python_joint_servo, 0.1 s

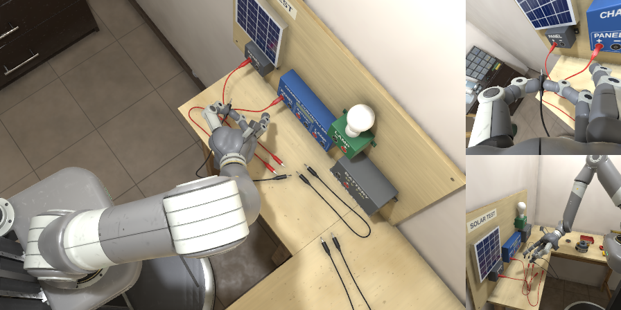R joints 33 42 23 136 86 57 -65, 520 155 198, 42 79 -43, 56 -61 -57, 3, tips 0 -17 159, 30 94 177, 0 10 161, -30 95 176. Torso joints 844. Base. Camera 272 -275 1388, 15 26 -95, 85 -52 0
arm.servo_j([0.578, 0.729, 0.399, 2.373, 1.497, 0.992, -1.128])
arm.gripper.move(0.003)
arm.move_thumb(0.000, -0.017, 0.159)
arm.move_index(0.030, 0.094, 0.177)
arm.move_middle(0.000, 0.010, 0.161)
arm.move_ring(-0.030, 0.095, 0.176)
torso.move(0.844)
base.move(0.000, 0.000, 0.000)

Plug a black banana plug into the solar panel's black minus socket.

arm.servo_j([0.541, 0.775, 0.430, 2.391, 1.671, 1.030, -1.140])
arm.gripper.move(0.000)
arm.move_thumb(0.000, 0.004, 0.144)
arm.move_middle(0.000, -0.021, 0.136)
